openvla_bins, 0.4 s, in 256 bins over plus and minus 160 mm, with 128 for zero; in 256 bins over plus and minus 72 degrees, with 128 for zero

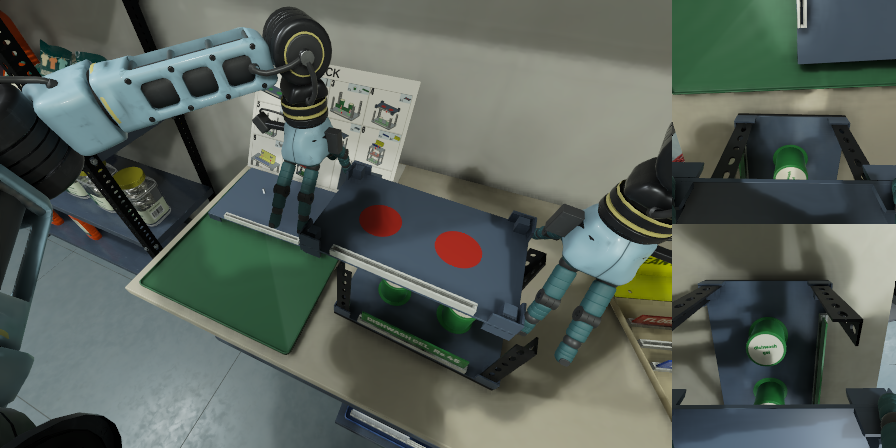R 270 81 402, -8 62 78, -45 67 -59, 112, tips 19 -92 115, 19 92 116, -19 69 130, -19 -84 122. L -31 -50 513, 6 69 72, 46 -67 59, 112, tips 19 91 115, 19 -92 115, -19 -77 126, -19 77 125. Base. Head 12 49. Camera 1439, 0 -65 -76

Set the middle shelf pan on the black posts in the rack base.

148 141 137 128 128 129 255 128 128 128 128 128 128 128 128 128 128 128 128 148 141 137 128 128 129 255 128 128 128 128 128 128 128 128 128 128 128 128 128 128 128 128 128
